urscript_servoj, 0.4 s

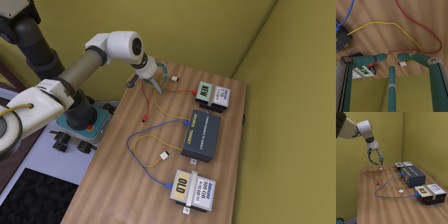R joints 63 30 -98 115 41 -62 -36, 512 78 120, 28 34 -90, -66 75 8, 26, tips 0 -19 199, 17 10 199, -17 10 199. Torso joints 523. Camera 661 -392 781, -10 47 -87, 93 35 8
servoj([1.0978, 0.5275, -1.7027, 2.0059, 0.7225, -1.0761, -0.6243])
rq_move(217)
set_thumb([0.000, -0.019, 0.199])
set_index([0.017, 0.010, 0.199])
set_middle([-0.017, 0.010, 0.199])
set_torso([0.523])

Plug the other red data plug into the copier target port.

servoj([1.1419, 0.4064, -1.6852, 1.9471, 0.8799, -1.3712, -0.3997])
set_thumb([0.000, -0.020, 0.200])
set_index([0.016, 0.010, 0.200])
set_middle([-0.016, 0.010, 0.199])
